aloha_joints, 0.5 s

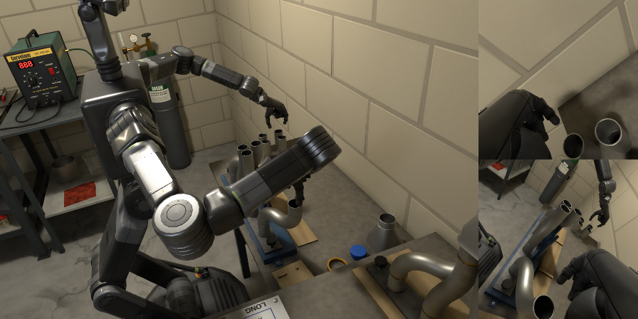R joints 31 78 -22 97 -61 90 109, 352 -386 296, -1 5 -100, 5 100 5, 36, tips 15 12 125, 15 82 125, 6 44 74, -10 40 67, -22 39 60. L joints 81 47 -107 82 53 -39 58, 582 288 125, 0 0 -100, -100 0 0, 36, tips 15 -11 124, 15 -82 125, 6 -44 74, -10 -41 66, -22 -39 59. Torso joints 368. Base. Camera 69 -1062 876, 19 82 -53, 94 -31 -13
[1.421, 0.828, -1.875, 1.437, 0.923, -0.688, 1.012, 0.38, 0.015, -0.011, 0.124, 0.015, -0.082, 0.125, 0.006, -0.044, 0.074, -0.010, -0.041, 0.066, -0.022, -0.039, 0.059, 0.545, 1.354, -0.379, 1.696, -1.067, 1.566, 1.902, 0.38, 0.015, 0.012, 0.125, 0.015, 0.082, 0.125, 0.006, 0.044, 0.074, -0.010, 0.040, 0.067, -0.022, 0.039, 0.060, 0.368, 0.000, 0.000, 0.000]

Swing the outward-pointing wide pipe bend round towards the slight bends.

[1.423, 0.815, -1.902, 1.406, 0.924, -0.656, 1.018, 0.38, 0.015, -0.012, 0.124, 0.015, -0.082, 0.125, 0.006, -0.043, 0.074, -0.010, -0.041, 0.065, -0.021, -0.040, 0.058, 0.543, 1.340, -0.389, 1.684, -1.083, 1.562, 1.889, 0.38, 0.015, 0.011, 0.124, 0.015, 0.082, 0.125, 0.006, 0.044, 0.074, -0.010, 0.041, 0.066, -0.021, 0.039, 0.060, 0.368, 0.000, 0.000, 0.000]
